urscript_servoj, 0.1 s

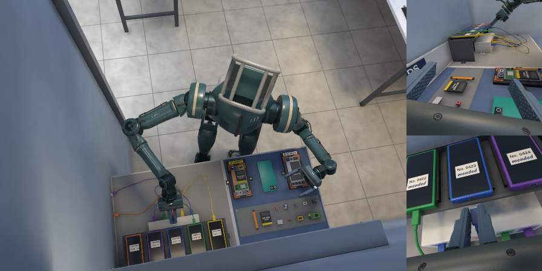R joints 74 61 -78 107 -128 48 41, 591 -242 988, 74 22 -64, 29 -96 0, 11. L joints -17 25 42 116 115 -83 97, 349 320 1000, 55 -83 -7, -80 -50 -35, 110. Torso joints 390. Base. Camera 690 -162 2515, -33 0 -94, -13 99 5
servoj([1.2965, 1.0560, -1.3700, 1.8693, -2.2405, 0.8332, 0.7112]) # right
rq_move(229) # right
servoj([-0.2898, 0.4383, 0.7398, 2.0310, 2.0127, -1.4477, 1.6859]) # left
rq_move(0) # left
set_torso([0.390])
set_base([0.000, 0.000, 0.0000])

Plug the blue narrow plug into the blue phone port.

servoj([1.3000, 1.0384, -1.3683, 1.8435, -2.2290, 0.8254, 0.6906]) # right
rq_move(254) # right
set_base([0.000, 0.000, 0.0007])
